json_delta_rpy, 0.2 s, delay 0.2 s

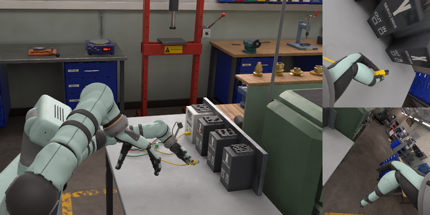R 400 -60 415, 0 0 -100, 100 0 0, 81, tips 13 -10 103, 18 89 104, 3 90 105. L 538 567 102, 67 -73 -14, -28 -42 86, 2, tips 13 -29 104, 14 -49 105, 6 -37 53. Base. Camera 538 -912 914, -9 93 -36, 99 11 4

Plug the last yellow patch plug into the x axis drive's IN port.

{"left": {"position": {"x": 30.4, "y": -12.0, "z": -12.5}, "rotation": {"roll": -8.2, "pitch": 4.7, "yaw": 6.9}, "grip": 0.00}}
